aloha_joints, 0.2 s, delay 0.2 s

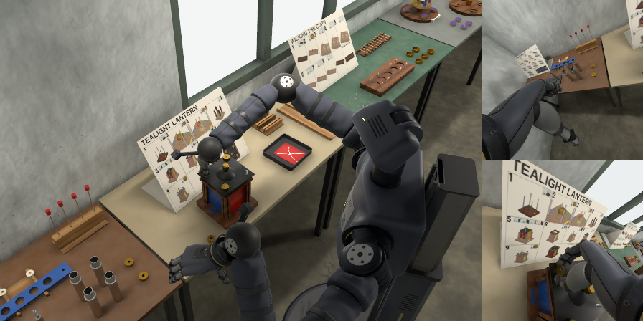R joints 111 15 -115 82 84 -97 128, 598 -133 186, 0 0 -100, 40 -92 0, 17, tips 14 29 124, 23 61 126, 6 61 125, -10 43 56, -22 42 51. L joints 67 64 -18 120 76 -113 38, 442 343 348, 0 0 -100, -100 0 0, 96, tips 15 12 123, 21 -106 124, 4 -106 125, -13 -107 122, -28 -104 102. Torso joints 608. Base. Camera 205 870 1287, 18 -69 -70, -97 -26 0
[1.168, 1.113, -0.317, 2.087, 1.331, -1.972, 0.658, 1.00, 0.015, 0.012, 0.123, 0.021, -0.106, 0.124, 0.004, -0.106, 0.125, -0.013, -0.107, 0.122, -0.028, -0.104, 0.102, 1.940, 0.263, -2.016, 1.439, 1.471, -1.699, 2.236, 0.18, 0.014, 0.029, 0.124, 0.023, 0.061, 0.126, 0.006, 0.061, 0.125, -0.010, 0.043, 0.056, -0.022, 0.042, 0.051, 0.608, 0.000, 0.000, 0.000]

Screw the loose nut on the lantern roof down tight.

[1.176, 1.110, -0.318, 2.083, 1.332, -1.978, 0.658, 1.00, 0.015, 0.012, 0.123, 0.021, -0.106, 0.124, 0.004, -0.106, 0.125, -0.013, -0.107, 0.122, -0.028, -0.104, 0.102, 1.933, 0.217, -2.025, 1.347, 1.547, -1.761, 2.330, 0.03, 0.018, 0.043, 0.120, 0.023, 0.056, 0.124, 0.006, 0.054, 0.123, -0.010, 0.043, 0.056, -0.022, 0.042, 0.051, 0.606, 0.000, 0.000, 0.000]
